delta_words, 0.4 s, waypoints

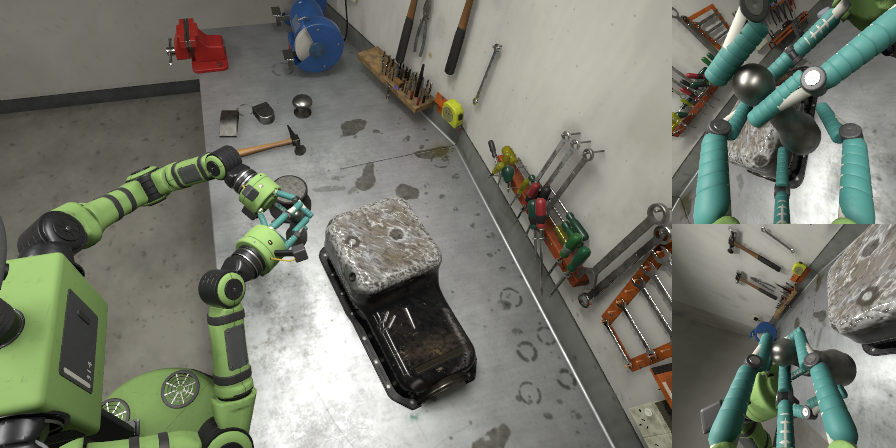R -53 752 546, 52 16 84, 69 50 -53, 30. L -48 812 550, 77 27 -58, -62 6 -78, 80. Camera 1042, 3 82 57, 100 -4 0

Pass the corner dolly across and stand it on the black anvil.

R left 2 up 3 near 1 tipaway 0 close 9 L right 3 up 6 near 6 tipaway 6 cw 2 tipright 5 close 16
